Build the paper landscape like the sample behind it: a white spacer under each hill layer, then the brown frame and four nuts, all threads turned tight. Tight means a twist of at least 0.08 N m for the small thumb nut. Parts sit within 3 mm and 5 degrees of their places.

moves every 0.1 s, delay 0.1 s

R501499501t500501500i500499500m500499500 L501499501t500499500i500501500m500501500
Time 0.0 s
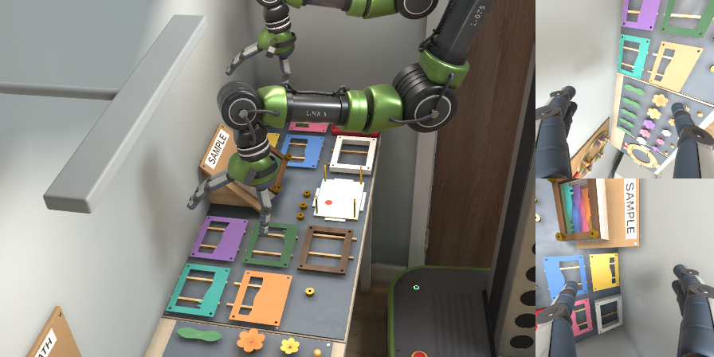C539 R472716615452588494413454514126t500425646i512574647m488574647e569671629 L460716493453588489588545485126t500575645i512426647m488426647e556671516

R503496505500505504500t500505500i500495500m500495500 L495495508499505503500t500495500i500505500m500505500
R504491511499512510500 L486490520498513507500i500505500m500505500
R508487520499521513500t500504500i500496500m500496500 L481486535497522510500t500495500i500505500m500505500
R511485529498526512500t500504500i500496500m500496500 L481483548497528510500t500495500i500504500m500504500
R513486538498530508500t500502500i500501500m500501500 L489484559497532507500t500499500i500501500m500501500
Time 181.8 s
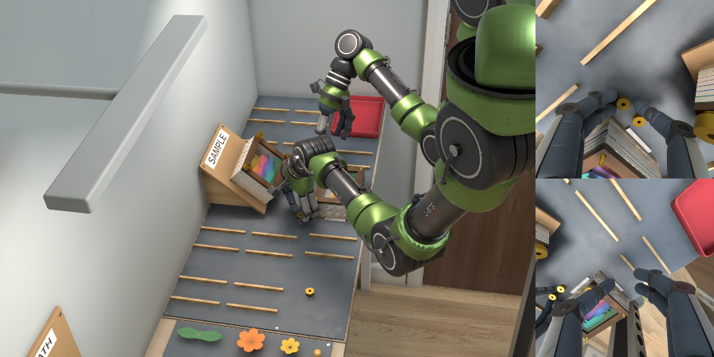C539 R518752602499600500574501567026t500478645i512521647m488521647e578719544 L494774554500600500444500583021t500520645i512482646m488483647e541710462

Lt500496500i500505500m500504500
Lt500496500m500504500
Lt500496500i500505500m500505500
Lt500500501i500501500m500501500
Lt500497499i500502499m500502499
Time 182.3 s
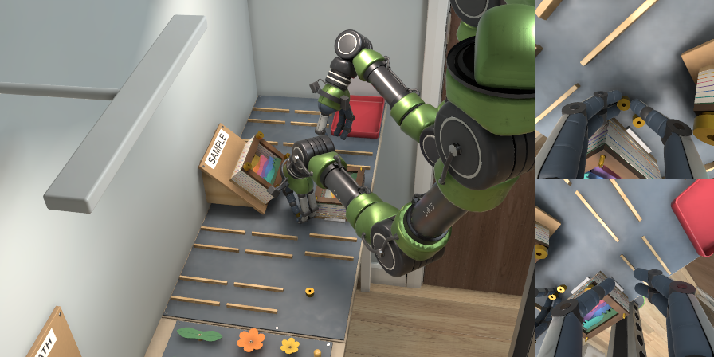C539 R518753602499600500574501567026t500478645i512521647m488521647e578719544 L494774554500600500444500583012t500516646i512487647m488487647e541710462

Lt500495497i500503498m500503498
L501496499
L501491499t500494498i500505499m500504499
L501482499t500495499i500505499
L501474498
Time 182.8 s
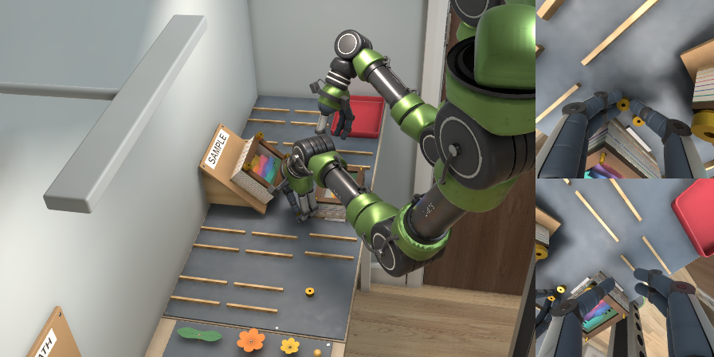C539 R518753602499600500574501567026t500478645i512521647m488521647e578719544 L494773554500600500444500583009t500514644i512488646m488488646e541710462

L501471498500497500500m500505498
L501473498500493500500
L501477499500487500500
L501479499500482500500
L501480499500479500500
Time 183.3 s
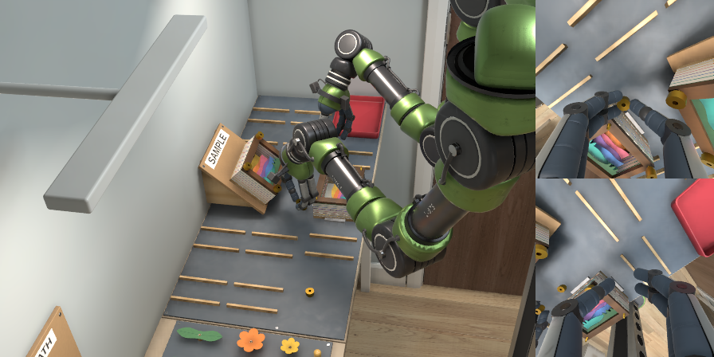C539 R518753602499600500574501567026t500478645i512521647m488521647e578719544 L494762554500600501438500578009t500514645i512488647m488489646e542710461

L502480499500478500500
L505482500500478500500
L509485501499478500500
L514490502499478500500
L517495503500478501500
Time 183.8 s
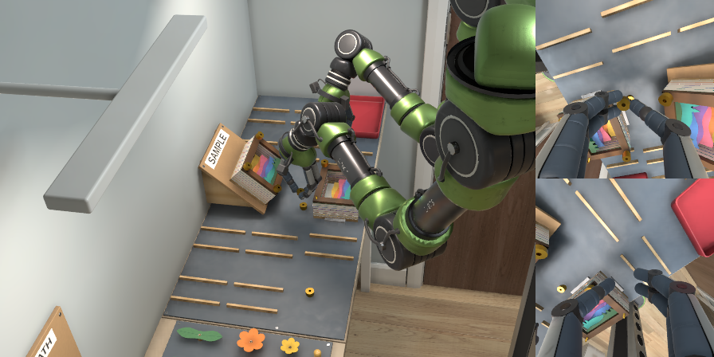C539 R518753602499600500574501567026t500478645i512521647m488521647e578719544 L495754554500600501415500553009t500514645i512488647m488489646e543709465

L518499503500479501500
L518503503500481500500
L515506502500485500500
L509508501
L505507500499497500500
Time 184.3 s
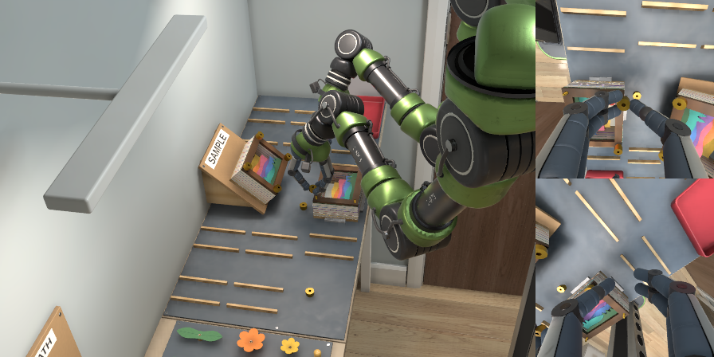C539 R518753602499600500574501567026t500478645i512521647m488521647e578719544 L503754555500600501403499525009t500514645i512488647m488489646e546708468

hold
hold
hold
hold
Li500505498m500503499
hold
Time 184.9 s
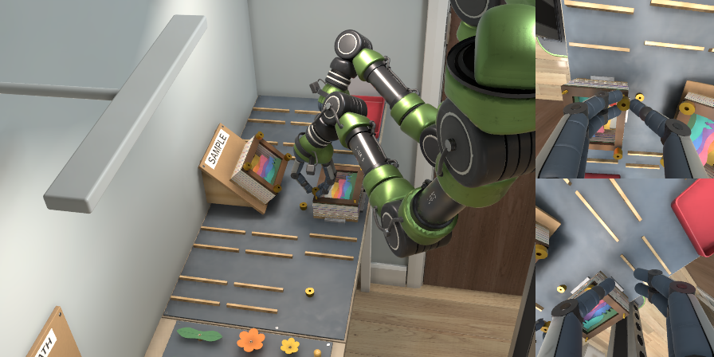C539 R518753602499600500574501567026t500478645i512521647m488521647e578719544 L504756556500600500403500522009t500514645i512488647m488489646e546707469

hold
L501500499501500500500
L501501499
L501502499
L501503499
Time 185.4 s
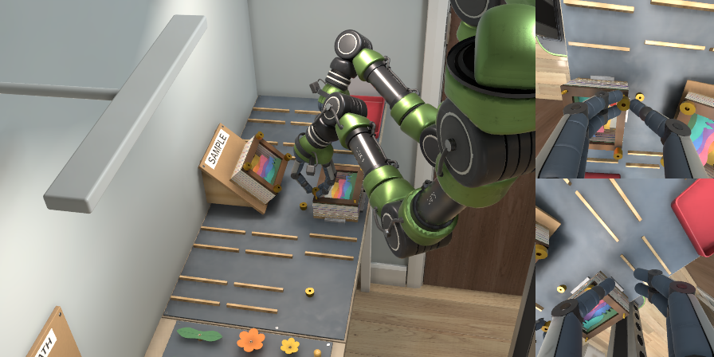C539 R518753602499600500574501567026t500478645i512521647m488521647e578719544 L504756556500600500403500522009t500514645i512489647m488488646e546707469

L501504499
L501504499
L501504499
L501504498
L501499499
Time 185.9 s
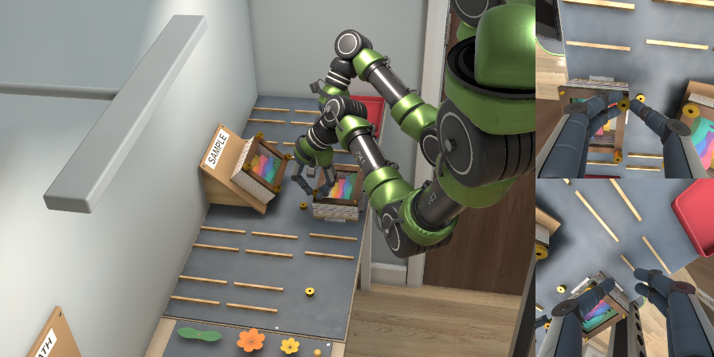C539 R518752602499600500574501567026t500478645i512521647m488521647e578719544 L504758556500600500403500522009t500515645i512489646m488489646e546707469

hold
hold
hold
hold
hold
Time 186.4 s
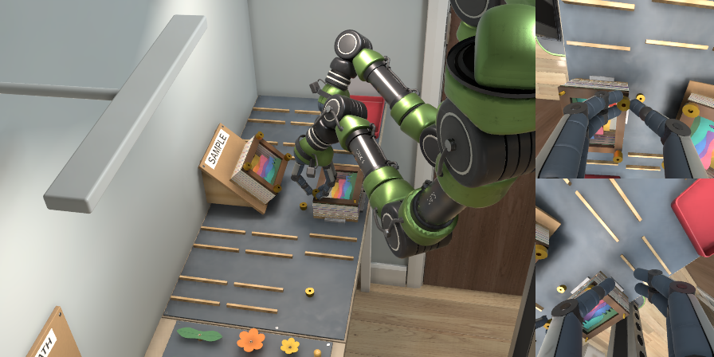C539 R518753602499600500574501567026t500478645i512521647m488521647e578719544 L504758556500600500403500522009t500515645i512489646m488489646e546707469

L501499499t500497499i500503499m500502500
L501497499
L501496499
L501496498
hold
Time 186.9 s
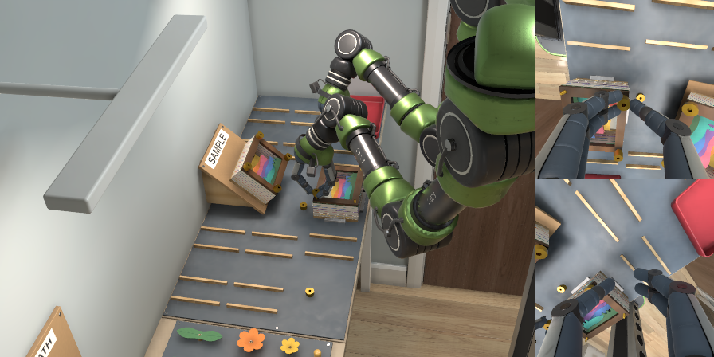C539 R518753602499600500574501567026t500478645i512521647m488521647e578719544 L504757556500600500403500522009t500515645i512489646m488488647e546707469

L501499497
L501501498
L501504498
L500505499
L500505499
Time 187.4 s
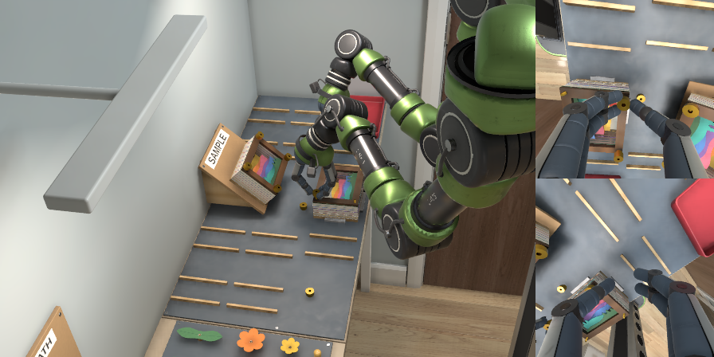C539 R518753602499600500574501567026t500478645i512521647m488521647e578719544 L504758555500600500403500522009t500515645i512489646m488488647e546708468

hold
L501501499
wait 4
L501499498
hold
hold
Lm500503499
Lt500498499i500501499m500501499
Lt500501500i500499500m500499500
